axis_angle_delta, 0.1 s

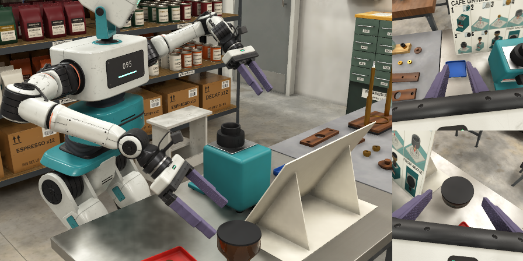R 684 -379 142, 73 20 -65, 27 -96 0, 128. L 559 210 287, 72 -19 -67, -26 -97 0, 44. Base. Camera 1128 -1237 729, -47 81 -36, 87 50 -1

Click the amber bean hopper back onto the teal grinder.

right position: 2.5 0.8 -2.5; rotation: -0.54 0.84 0.10 0.1
left position: 0.1 0.0 -0.1
base: 0.0 0.0 0.0
